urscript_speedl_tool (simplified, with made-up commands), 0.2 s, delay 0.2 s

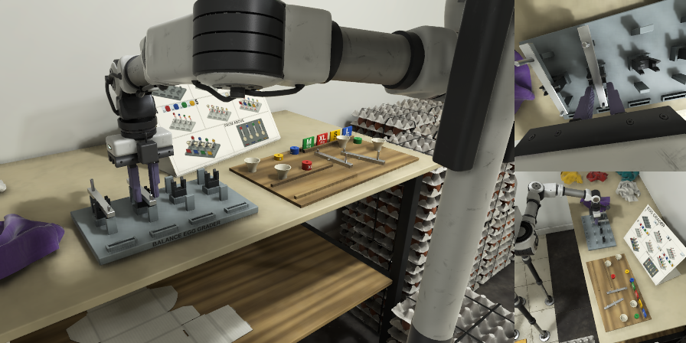R -215 355 725, 1 100 0, 81 -1 58, 24. Base. Camera 423, 0 39 92, 100 -1 0

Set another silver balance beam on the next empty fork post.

speedl(in_tool([0.001, 0.031, -0.101, 0.00, 0.00, 0.04]), a=5)
rq_move(187)
set_base([0.000, 0.000, 0.00])
